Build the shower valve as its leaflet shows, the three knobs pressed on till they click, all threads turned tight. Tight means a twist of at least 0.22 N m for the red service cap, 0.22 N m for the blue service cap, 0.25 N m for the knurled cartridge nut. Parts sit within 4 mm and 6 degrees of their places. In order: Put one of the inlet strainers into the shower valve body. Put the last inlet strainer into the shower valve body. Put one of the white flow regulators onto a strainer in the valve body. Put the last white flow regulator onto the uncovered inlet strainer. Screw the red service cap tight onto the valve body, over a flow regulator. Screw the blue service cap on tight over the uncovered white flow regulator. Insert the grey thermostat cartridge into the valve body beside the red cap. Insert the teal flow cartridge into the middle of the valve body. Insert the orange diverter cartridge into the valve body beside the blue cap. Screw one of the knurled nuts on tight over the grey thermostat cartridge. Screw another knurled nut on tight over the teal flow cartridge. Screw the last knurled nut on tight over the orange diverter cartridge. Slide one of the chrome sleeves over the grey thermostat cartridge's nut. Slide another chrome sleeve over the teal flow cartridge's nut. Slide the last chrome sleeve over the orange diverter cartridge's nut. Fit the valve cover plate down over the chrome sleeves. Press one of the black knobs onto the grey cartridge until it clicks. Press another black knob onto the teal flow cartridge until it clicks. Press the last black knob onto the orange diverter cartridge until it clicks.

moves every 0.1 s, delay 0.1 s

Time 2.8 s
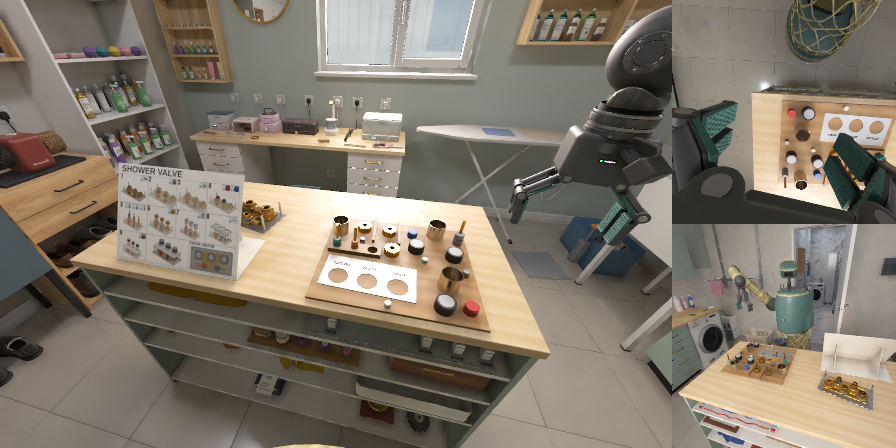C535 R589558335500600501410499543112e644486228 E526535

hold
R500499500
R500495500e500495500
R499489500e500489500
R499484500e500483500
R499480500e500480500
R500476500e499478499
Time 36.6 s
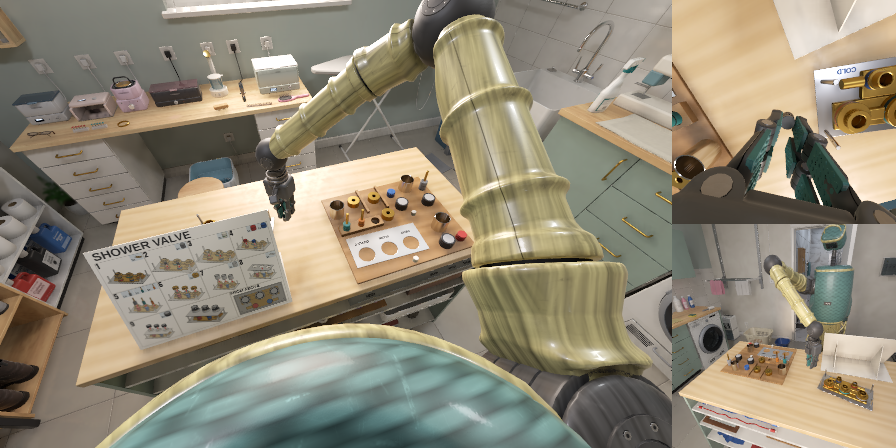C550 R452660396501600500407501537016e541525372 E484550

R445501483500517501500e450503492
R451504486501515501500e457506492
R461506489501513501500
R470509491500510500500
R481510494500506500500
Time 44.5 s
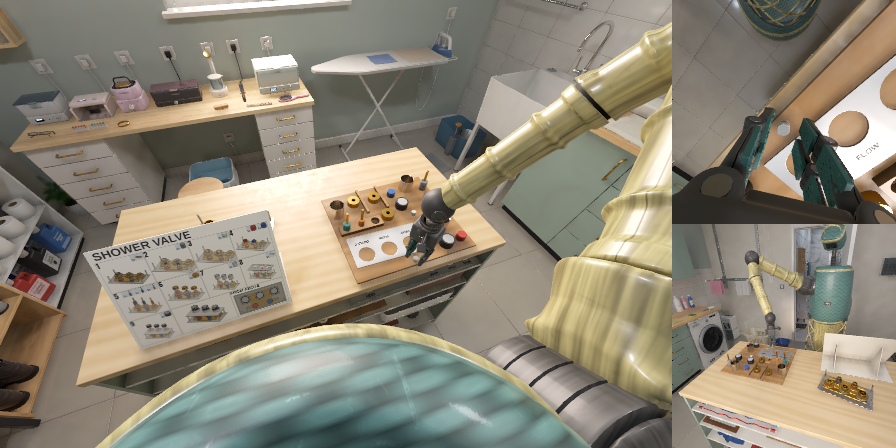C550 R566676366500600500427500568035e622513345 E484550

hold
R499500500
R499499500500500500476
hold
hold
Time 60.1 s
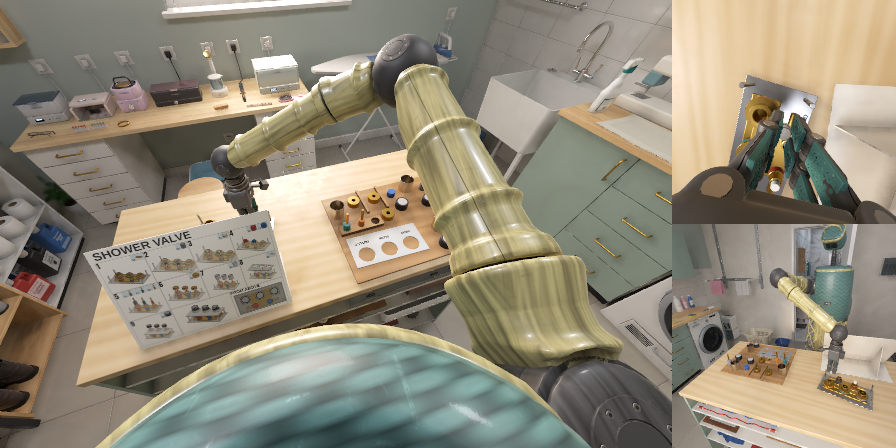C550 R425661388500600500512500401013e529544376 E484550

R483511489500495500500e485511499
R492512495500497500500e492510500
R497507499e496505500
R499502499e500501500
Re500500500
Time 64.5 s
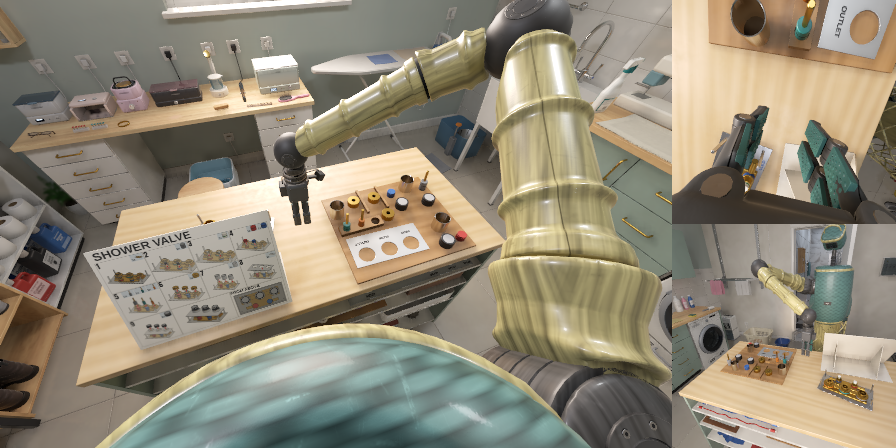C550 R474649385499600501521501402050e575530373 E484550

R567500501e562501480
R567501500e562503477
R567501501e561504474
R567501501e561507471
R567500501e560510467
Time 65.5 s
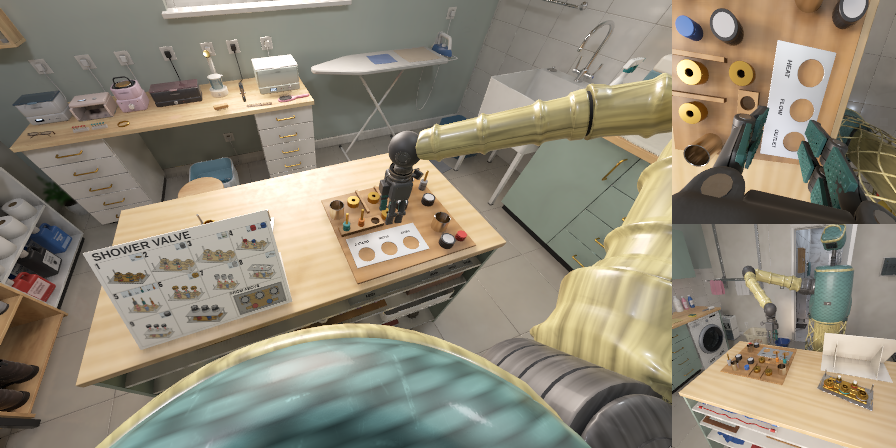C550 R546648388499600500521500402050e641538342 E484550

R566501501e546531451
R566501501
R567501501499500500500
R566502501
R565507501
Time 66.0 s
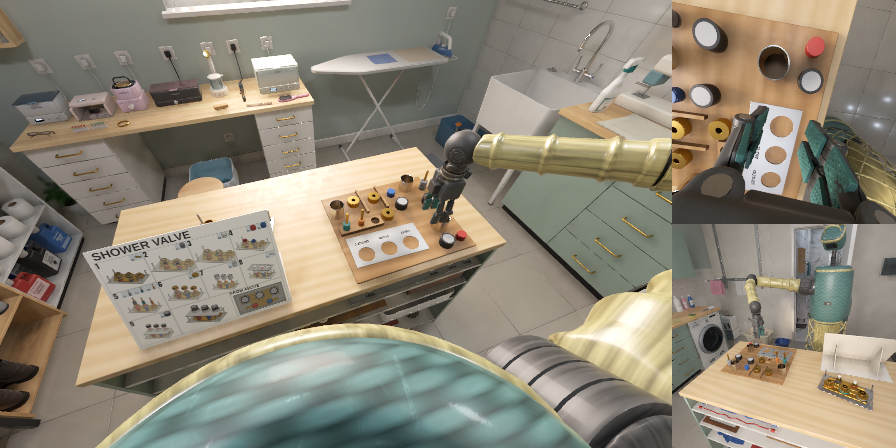C550 R582648390498600500521500402050e667556314 E484550

R561514501
R552522501
R541529501
R526533500
R513531500
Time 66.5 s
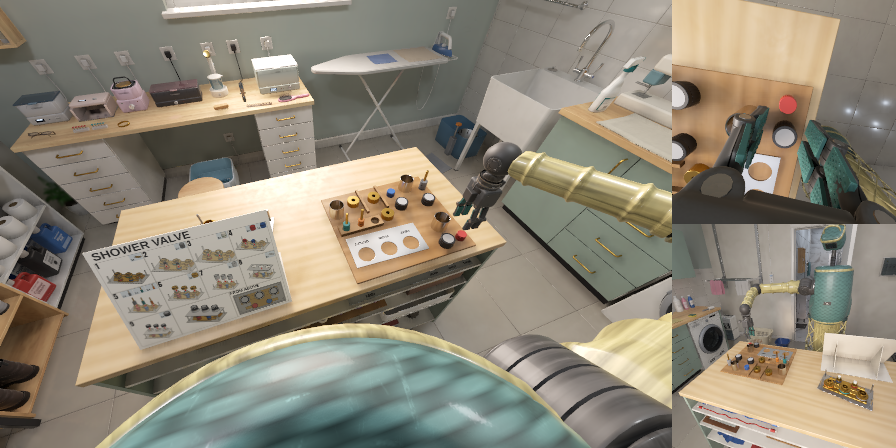C550 R609659391498600500520500402050e676580294 E484550

R504523500
R500515499
R498508498
hold
hold
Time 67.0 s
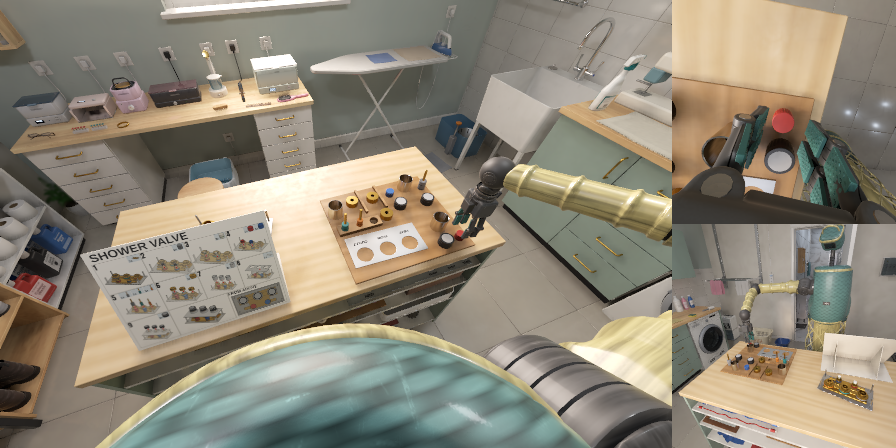C550 R609669390499600500520500402050e674579294 E484550

hold
hold
hold
hold
hold
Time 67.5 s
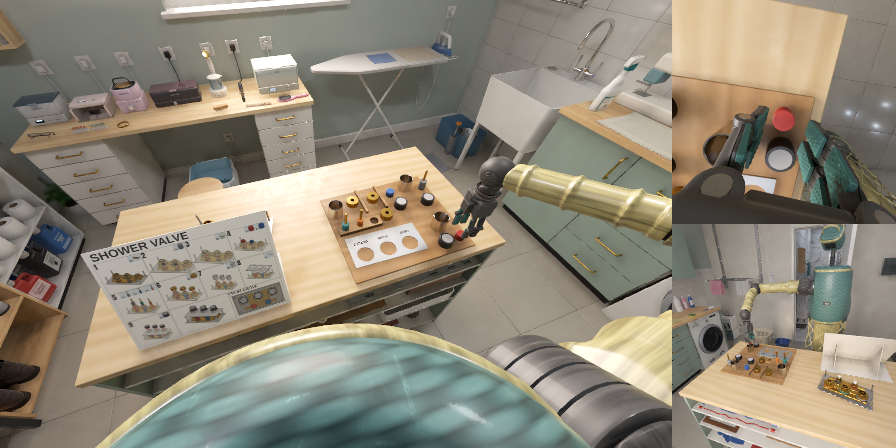C550 R609668390500600500520500402050e675579295 E484550

hold
hold
R501501500
hold
hold
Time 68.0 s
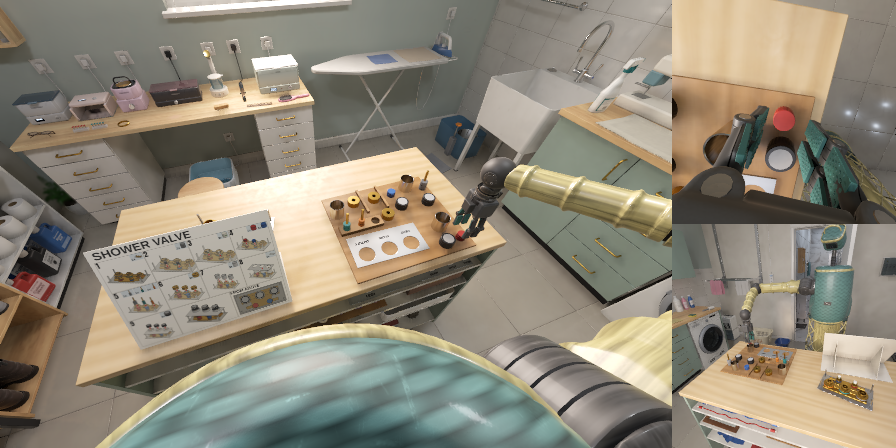C550 R611668391500600500520500402050e677579295 E484550

R499500500
hold
hold
hold
hold
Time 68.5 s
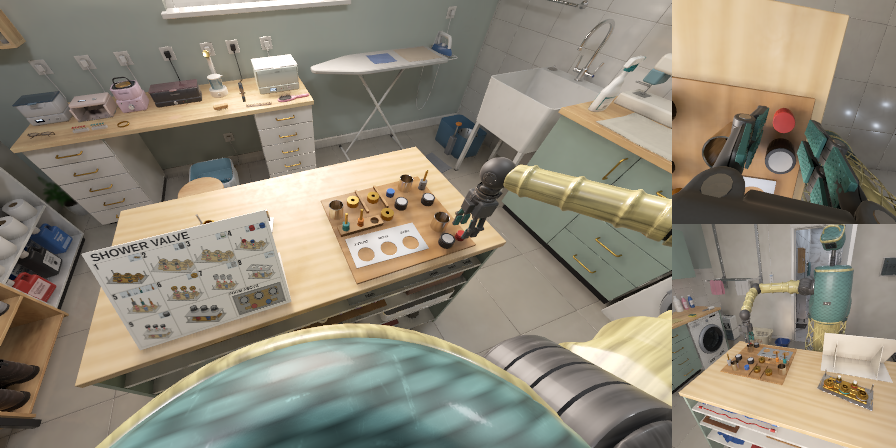C550 R610669391500600500520500402050e675579295 E484550

hold
hold
R498498499
hold
hold
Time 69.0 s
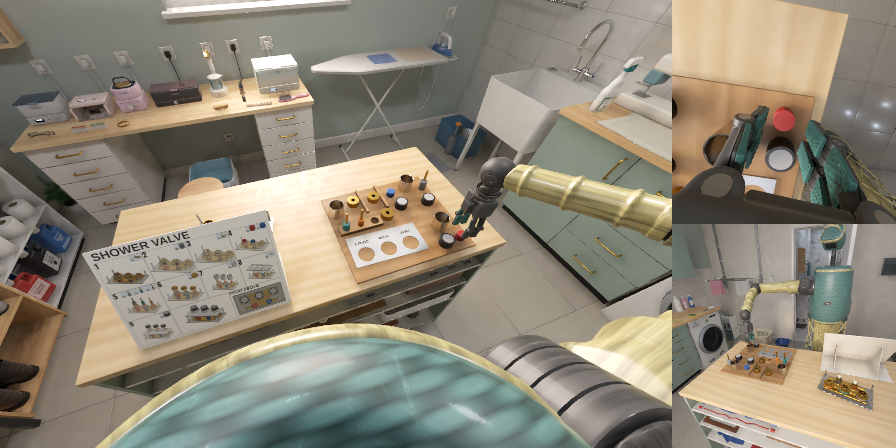C550 R610668391500600500520500402050e676579295 E484550

hold
R502511501
R504521501
R503523501
R501518500
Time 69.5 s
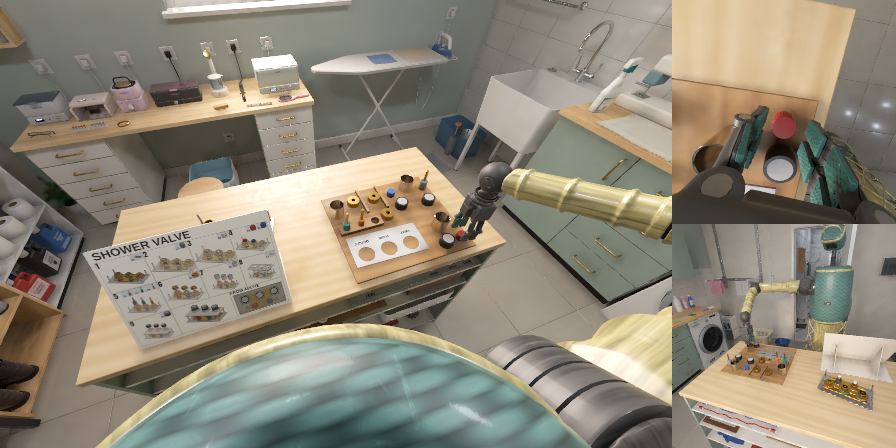C550 R612674391500600499521499402050e676577297 E484550

R499509499
hold
hold
R498499500500500500473
hold
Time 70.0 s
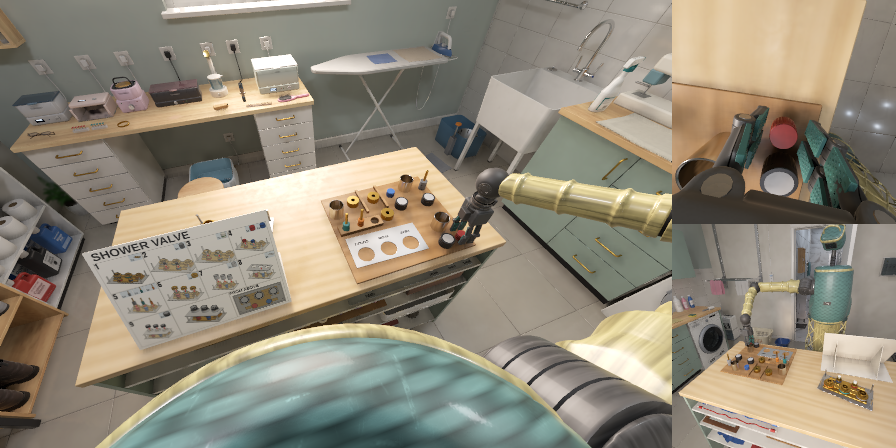C550 R611678391500600500521500402050e674575299 E484550

hold
hold
hold
hold
hold
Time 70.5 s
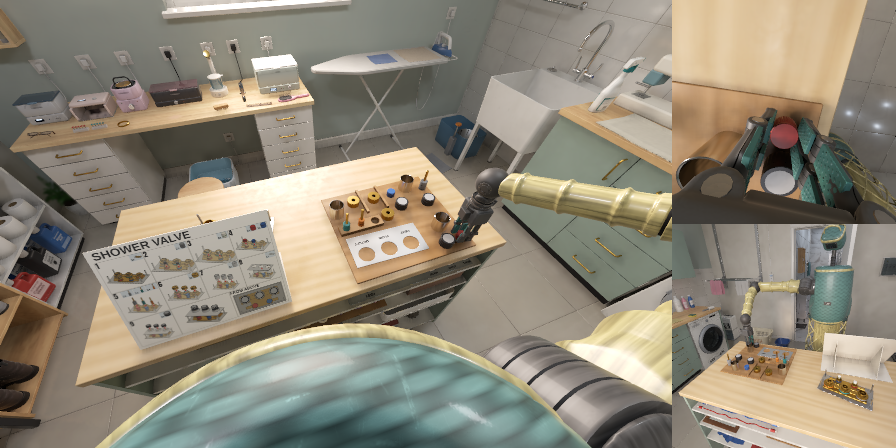C550 R612678391500600499521500402031e675574300 E484550

R500500500501500500490
R500493500
R499483499500500500500
R495470499499499500500
R490458499500497500500
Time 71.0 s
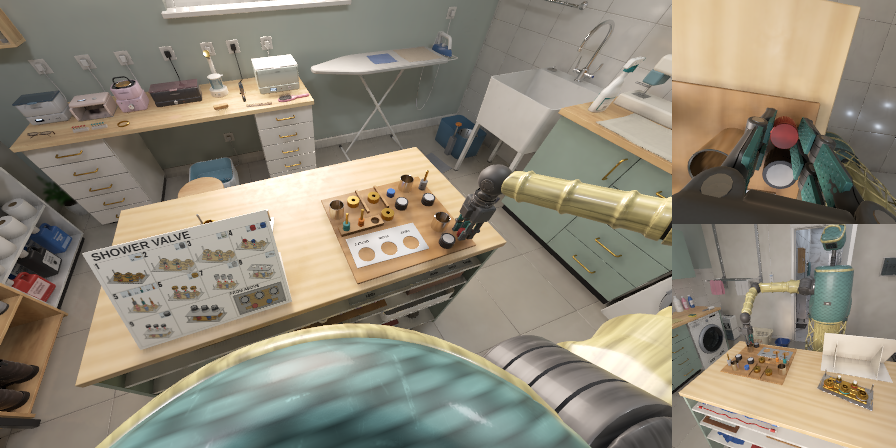C550 R612673391499600500521500402031e675577297 E484550

R479452499500494499500
R466454499500490499500
R452464499499486499500
R440476499499482500500
R432486498499480500500e475449549
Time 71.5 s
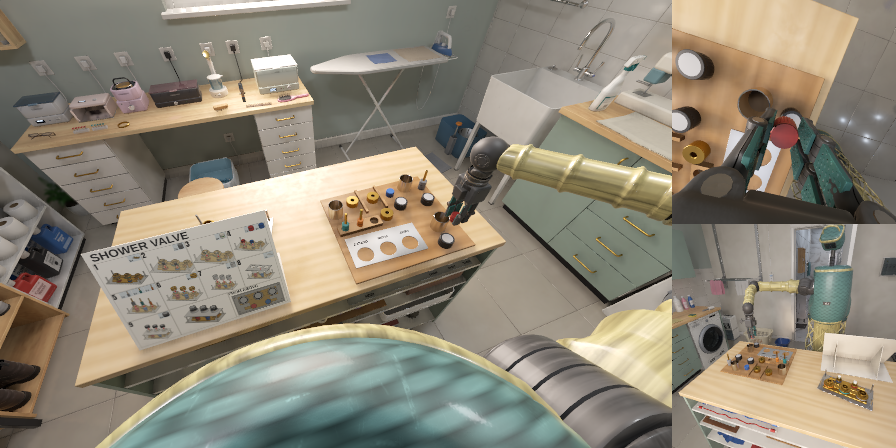C550 R594652390500600500537500407031e672572300 E484550

R429493497500479501500e469453550
R428498496500478501500e464457550
R429498497500478501500e460464549
R430499498500479501500e456471548
R432500499500479501500e453476546
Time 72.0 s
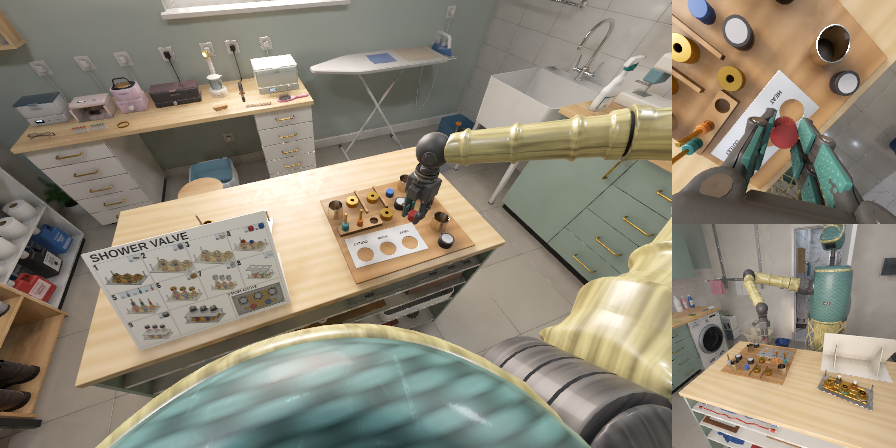C550 R557650388501600500570499429031e653545329 E484550

R434501499500478502500e450480544
R435502499500478502500e448484542
R434501500500479502500e445488540
R430500498500479501500e441490538
R428499497500478501500e439492535
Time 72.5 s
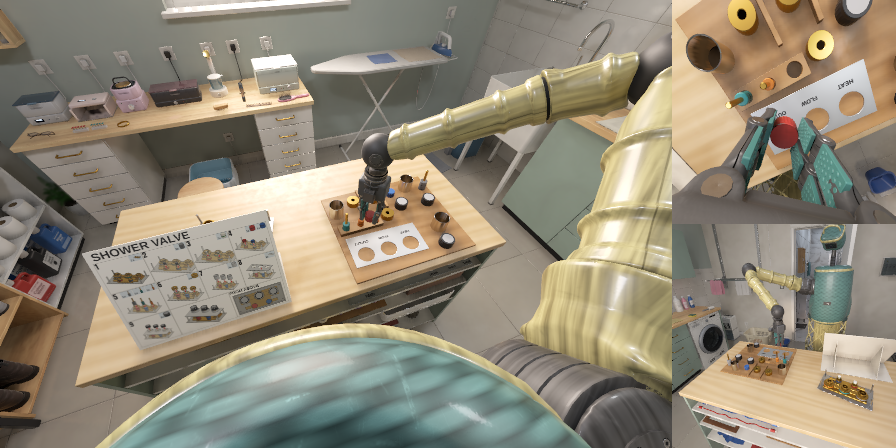C550 R522650387500600500592500461031e625533353 E484550

R430499498500478501500e438496532
R431500499500479501500e438499529
R432501499500479501500e439502525
R430501498500478501500e439504522
R429500498501478501500e439506519
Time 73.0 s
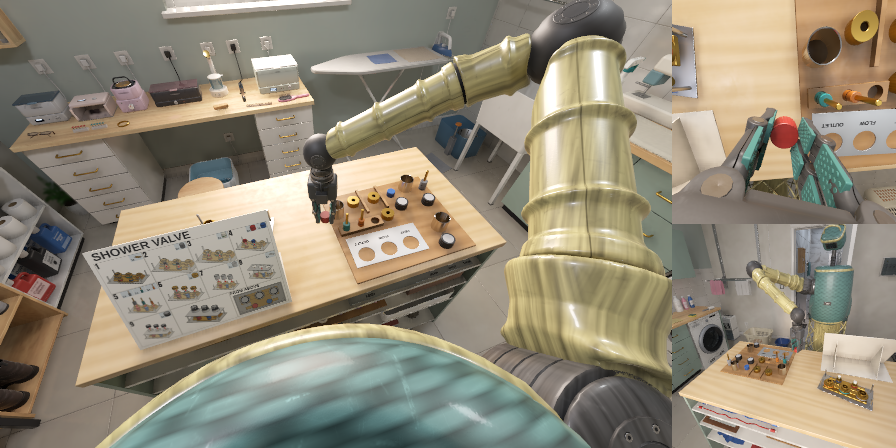C550 R486650385501600499600499500031e592531369 E484550

R429500497501479501500e439508516
R430500498500479501500e439508512
R430500499500478501500e439510509
R431500498500478501500e441514507
R430500498500478501500e440515504
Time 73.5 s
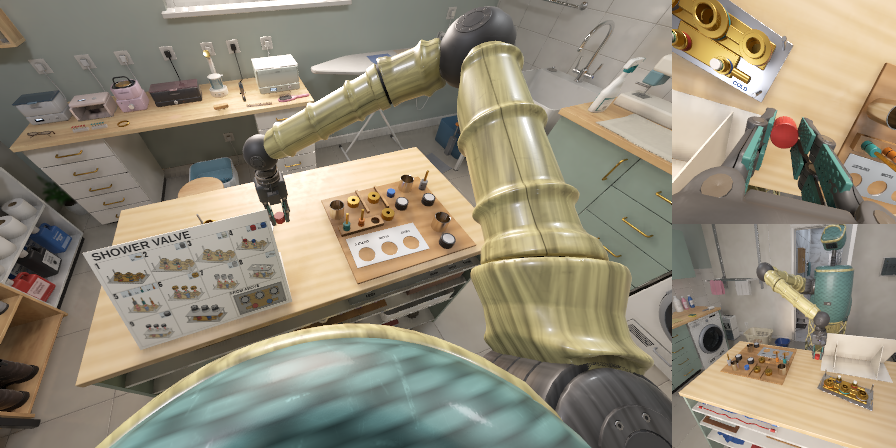C550 R449650383500600500592500539031e558535376 E484550

R430500498500479501500e440516501
R430502498501479501500e440520499
R431503498501479501500e440521496
R435507498500480501500e443521493
R442513498500482501500e449525492
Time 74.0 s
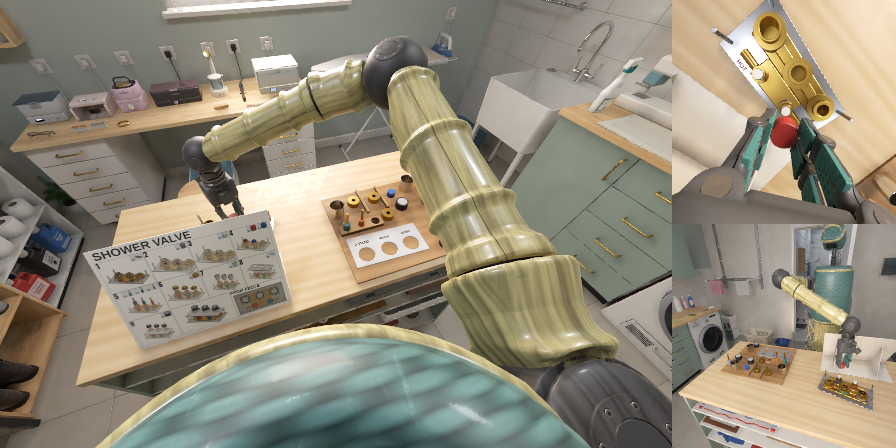C550 R413650382501600499570500571031e527544376 E484550

R455520498501486501500e457524492
R469525499501490501500e470524494
R482524500501494501500e483521497
R493520500e491515499
R498513500
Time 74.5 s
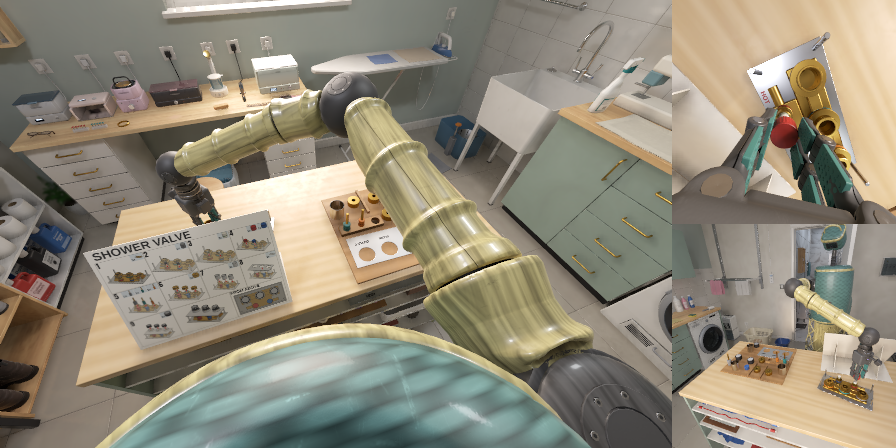C550 R395662380500600499555500583031e507557372 E484550

R500506501
hold
R500500500
hold
hold
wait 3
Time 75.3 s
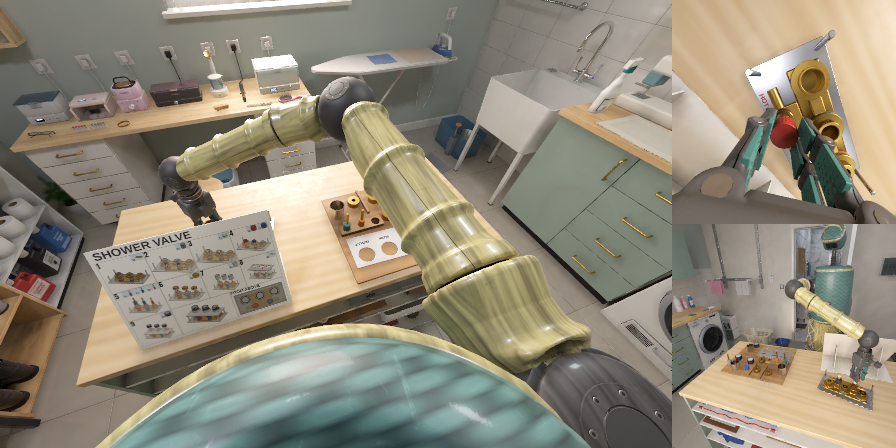C550 R395664381500600500555500583031e506559372 E484550

R502500500
hold
hold
hold
R500504500
R500509500
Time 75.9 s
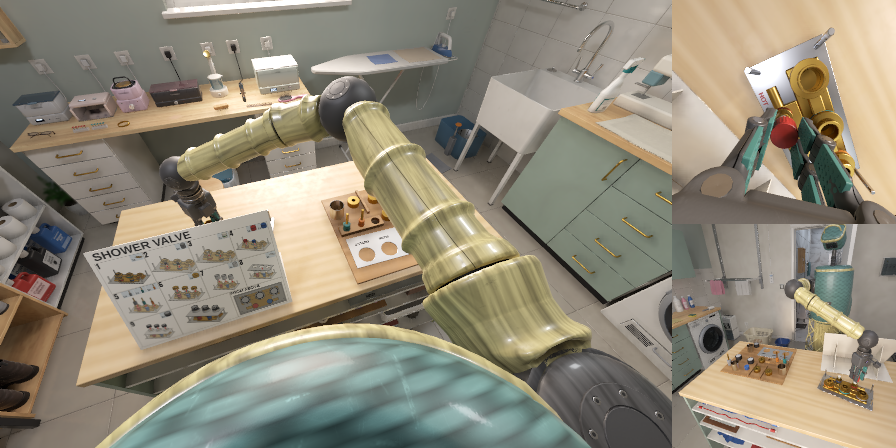C550 R395664381500600500555500583031e506559372 E484550

R500510499
R499509499
R499511499
R500514500
R500509500
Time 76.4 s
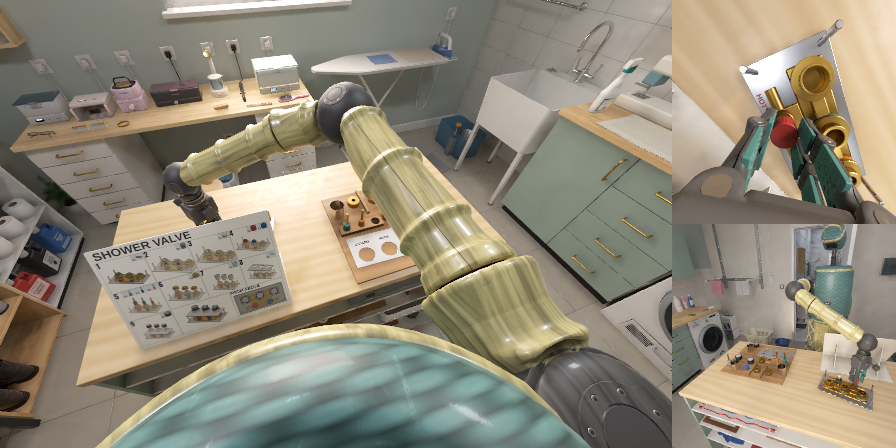C550 R395669381500600500555500583031e505562372 E484550

R500504500
hold
hold
R500501501501521500500e499501500
R500501501501542500500
R500501501501552500500
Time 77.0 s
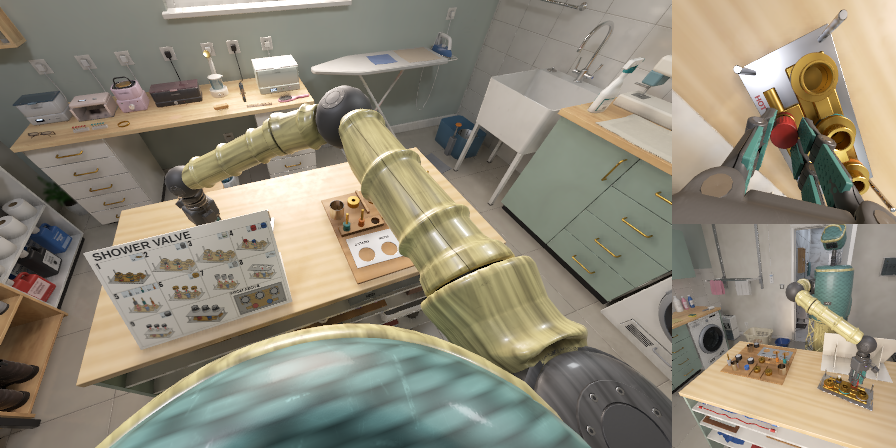C550 R395671381500600499564500576031e504563372 E484550

R500501501502554500500e493488496
R500501501502554500500
R500501501501554500500e493489496
R500501501501555500500
R501501501501555500500e491488495
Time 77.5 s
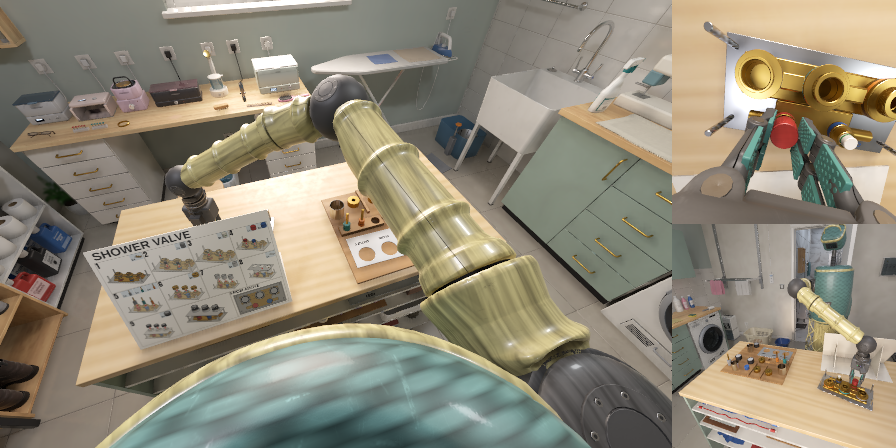C550 R395671380499600499599501490031e501557370 E484550

R501501501502554499500
R501500501502554499500e490486493
R501500501501555500500
R501500501501555500500e489485492
R501500501502554499500
